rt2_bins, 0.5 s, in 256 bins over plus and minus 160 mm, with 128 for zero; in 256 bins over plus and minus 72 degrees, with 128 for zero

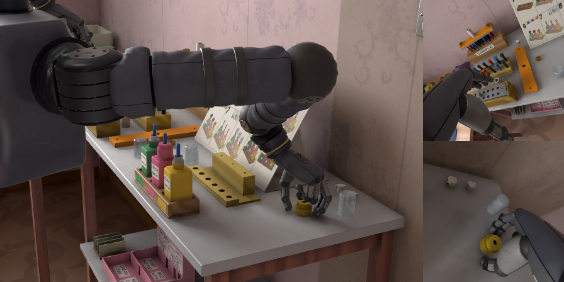R 538 -279 836, 0 0 -100, 52 -86 0, 44, tips 15 17 124, 23 76 125, 6 76 126, -10 41 66, -21 40 59. L 397 395 1081, 0 0 -100, -100 0 0, 96, tips 15 12 123, 21 -106 124, 4 -106 125, -13 -107 122, -28 -104 102. Base. Camera -428 -1013 1413, 65 68 -34, 73 -68 1

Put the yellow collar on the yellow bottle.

0 128 128 128 128 128 128 170 128 133 128 128 122 128 128 122 128 128 128 128 128 128 128 128 128 128 128 128 128 0 128 128 128 128 128 128 128 128 128 128 128 128 128 128 128 128 128 128
